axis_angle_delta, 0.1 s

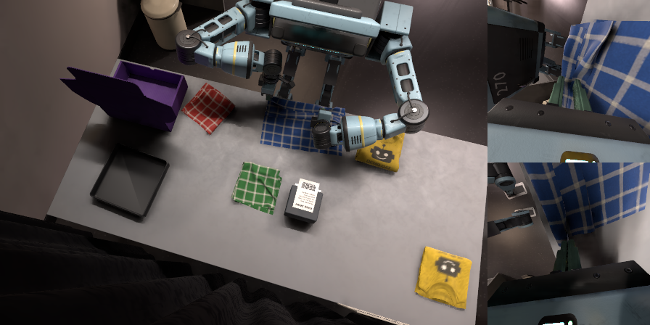R 348 -139 856, 13 0 -99, 99 1 13, 1. L 350 94 825, -77 -5 -63, 63 5 -77, 18. Base. Camera 1026 4 2142, -28 -12 -95, -28 96 -4

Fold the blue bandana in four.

right position: 0.0 0.1 0.0; rotation: 0.03 -1.00 0.03 0.1; gripper: 0.0
left position: 0.2 0.0 0.6; rotation: 0.00 -1.00 0.00 0.5
